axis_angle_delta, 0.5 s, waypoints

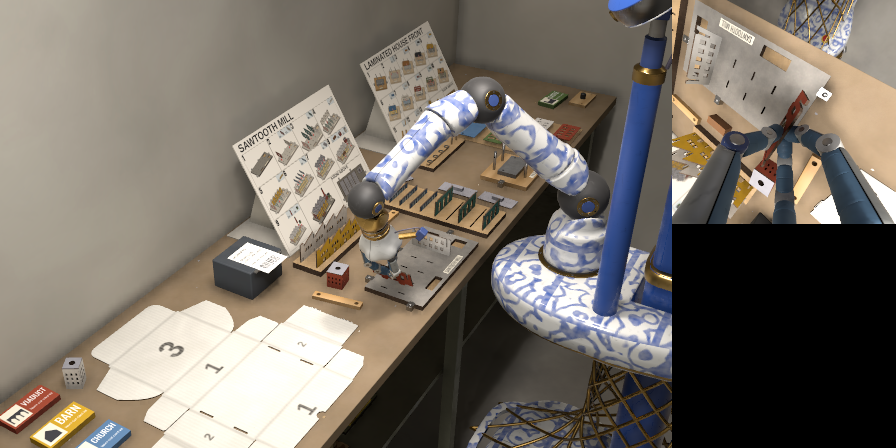R 379 304 69, 0 -41 -91, 2 91 -41, 0, tips 0 -9 146, 5 5 146, -6 5 145. Base. Camera -367 1712 1180, 45 -72 -53, -85 -53 -1

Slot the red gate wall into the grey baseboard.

position: 0.0 0.3 -1.7; rotation: -0.13 0.21 0.97 2.1; thumb: 0.0 1.3 -0.7; index: -1.3 -0.9 -0.9; middle: 1.5 -0.9 -1.0
base: 0.0 0.0 0.0
